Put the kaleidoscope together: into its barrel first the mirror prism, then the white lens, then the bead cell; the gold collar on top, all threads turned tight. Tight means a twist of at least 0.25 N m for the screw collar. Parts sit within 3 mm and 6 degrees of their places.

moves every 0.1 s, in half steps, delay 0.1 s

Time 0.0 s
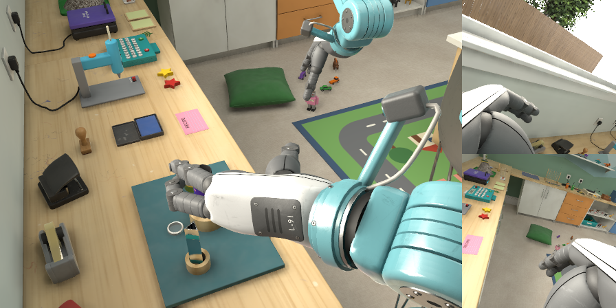C538 R534611456463593504512500599096t515488623i521606624m504606625e545532488 L498564334484535592598496519096t515512623i521394624m504394625e589589289

hold
B503496500
B511487500
B521475500
B529465500
B532460500
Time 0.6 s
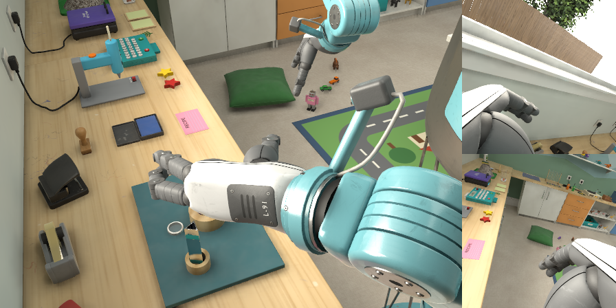C538 R527610462463593504512500599096t515488623i521606624m504606625e540532492 L491564340484535592598496519096t515512623i521394624m504394625e583589294

B531461500
B527467500
B518478500
B508491500
hold
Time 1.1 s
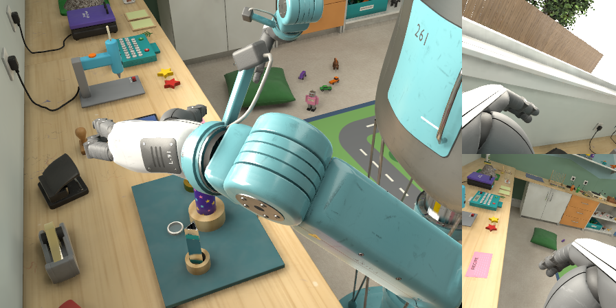C538 R509611477463593504512500599096t515488623i521606624m504606625e521532508 L472564356484536592598496519096t515512623i521394624m504394625e565589309

hold
hold
hold
hold
hold
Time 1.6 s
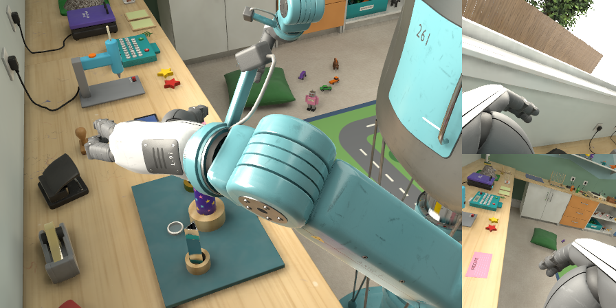C538 R510611476463593504512500599096t515488623i521606624m504606625e521532508 L473564355484535592598496519096t515512623i521394624m504394625e565589309

hold
hold
Ri501500500
Ri502500500m501500500
Rm502500500
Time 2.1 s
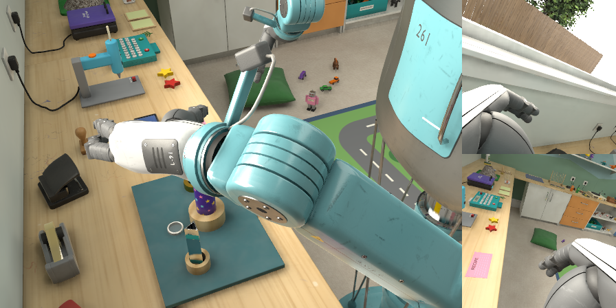C538 R510611476463593504512500599096t515488623i522605624m504606625e521532508 L473564355484535592598496519096t515512623i521394624m504394625e565589309

Rm502500500
hold
Ri501500500
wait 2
Rt500504501i500492501m500495500 L517524508493498500500t500496501i500505501m500505500
Rt500510501i500486501m500489500 L533550519487496499500t500490501i500510501m500511500
Rt500511501i500486501m500488500 L547572527482496497500t500490501i500512501m500512500
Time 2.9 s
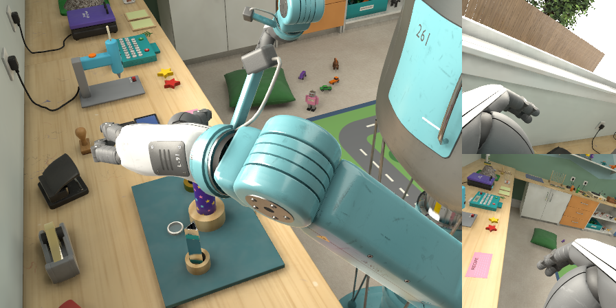C538 R510611476463593504512500599092t515492624i524597626m506601625e521532508 L476569357483539590598497520093t515508624i521400625m504399625e568592309

Rt500513500i500489500m500488500 L553582528479496497500t500487500i500512500m500512500
Rt500512500i500489500m500488500 L553588528477496498500t500488500i500511500m500512500
Rt500512500i500489500m500488500 L549590529476496496500t500497500i500501500m500501500
Rt500513500i500489500m500488500 L544588525476496496500t500487500i500508500m500505500
Rt500511500i500489500m500488500 L536582520480496498500t500497500i500503500
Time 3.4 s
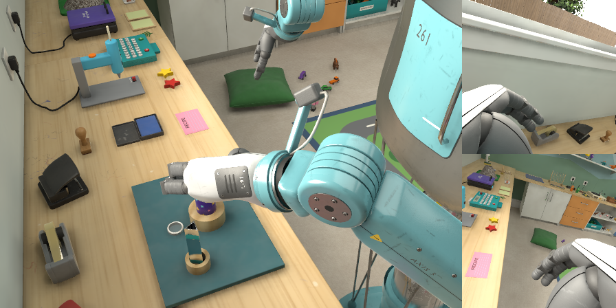C538 R510611476463593504512500599055t515511624i524579626m506582625e521532508 L490593363480558579597499525067t515494625i521412626m504411625e583601310

Rt500510500i500495500m500489500 L526566515485496498500t500490500i500506500
Rt500502500i500496500m500495500 L516548511489498497500t500502500i500499500
Rt500502500i500498500m500497500 L508526505
Rt500499500i500499500
Rt500505499i500497499m500497499 L500500500
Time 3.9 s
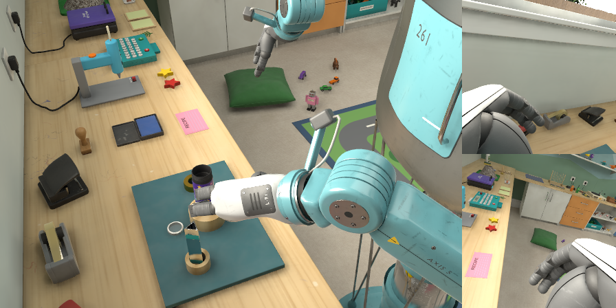C538 R510611476463593504512500599038t515519624i524572626m506572625e521532508 L494604365480564574596500527060t515490625i521416626m504415625e589604311

Rt500502500i500499500m500499500
Rt500503500i500498500m500498500
Ri500501500m500501500
R504504495496502498500
R509512487491504494500
R514520477486506490500
R519526467480510484500
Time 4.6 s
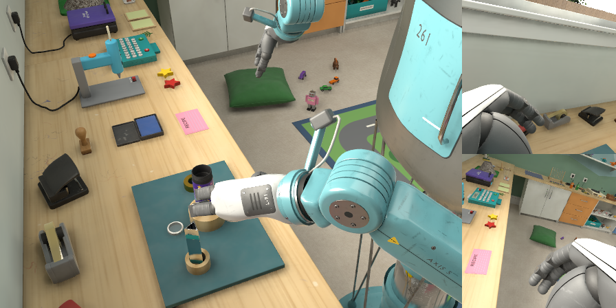C538 R511612474466594501514504599035t515522624i524571625m506572625e521534508 L494604365480564574596500527060t515490625i521415626m504415625e589604311

R526530455476514480500e495510496
R534532441469516477500e494512490
R539532423461520472500e494514490
R544526409457526468500
R545518394450532465500
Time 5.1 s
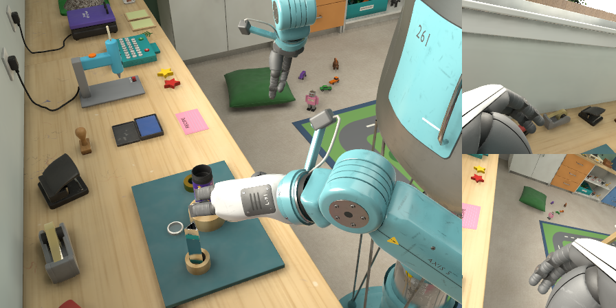C538 R520620458484596479532526591035t515522624i524571625m506572625e519538506 L494603365480564574596500527060t515490625i521415626m504415625e589603311

R544506378445538461500e497530495 L500502500
R538490361440542460500e496528493
R529474350438548461500e496534490
R514458345436552462500e497538488
R496442342433558461500e498538489
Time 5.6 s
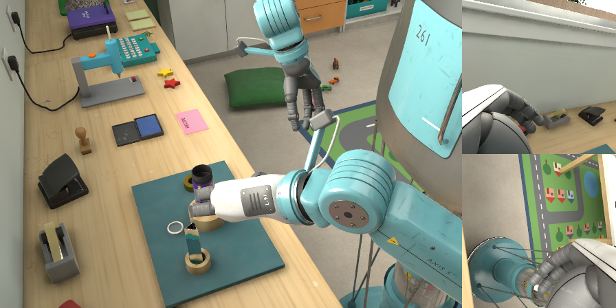C538 R530618421497577436572546551035t515522624i524571625m506572625e518546503 L493604365480564574596500527060t515490625i521415626m504415625e589604311

R475424346432564460500e500540488
R448410356433570457500e501544487
R421402373436576455500e503546489
R390400396437580452500e505550490
R368404425440584450500
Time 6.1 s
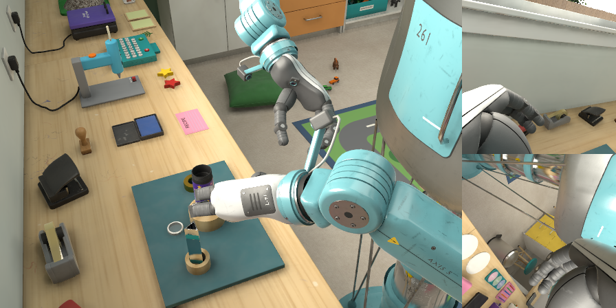C538 R516594383468536412594521474035t515522624i524571625m506572625e517557498 L494604365480564574596500527060t515490625i521415626m504415625e589604311

R361406443443584451500
R373410455446578451500
R383422467450572451500e500546458
R387444486457570449500e502546454
R394472505465570444500e505546452
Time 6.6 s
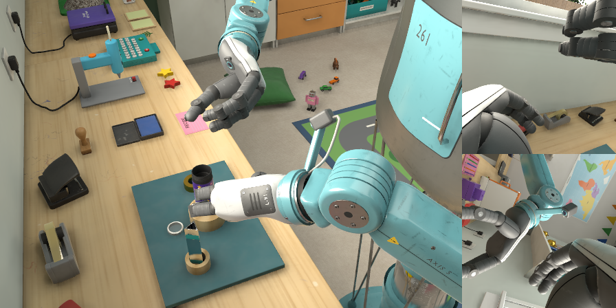C538 R483573372428523434557465426035t515522624i524571625m506572625e517565492 L494604365480564574596500527060t515490625i521415626m504415625e589604311

R405494517470568441500e507542451
R422516523475562438500e507540451
R441532523479556436500e509538450
R463546523485550434500e509534450
R482556523490546435500e511530453
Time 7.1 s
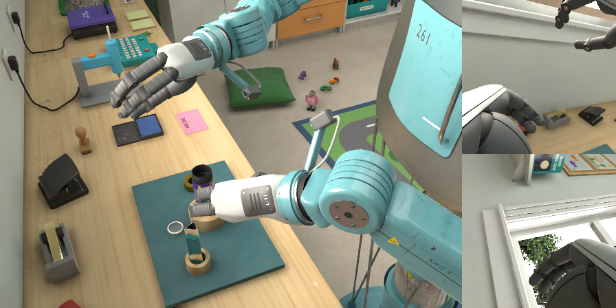C538 R459575378423558474475434429035t515522624i524571625m506572625e519577477 L494604365480564574596500527060t515490625i521415626m504415625e589604311

R492574533495542435500e513528461
R500586542497540436500e516528473
R510592546501536438500e516526480
R522584543504530443500e515524483
R529572536504526450500e514520484
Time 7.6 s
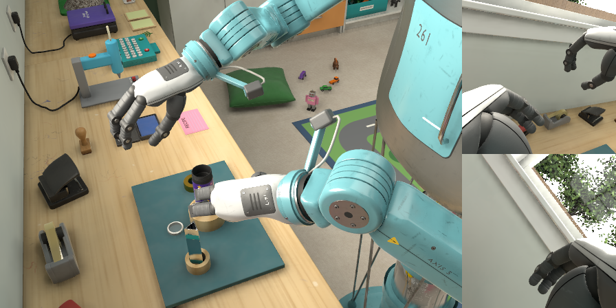C538 R461597389462592493421464451035t515522624i524571625m506572625e523584470 L494604365480564574596500527060t515490625i521415626m504415625e589604311

R532560529505522455500e512516485
R531550523504516462500e510514489
R528536518504512472500e508510490
R520526513503508479500e506508494
R514516508503504486500
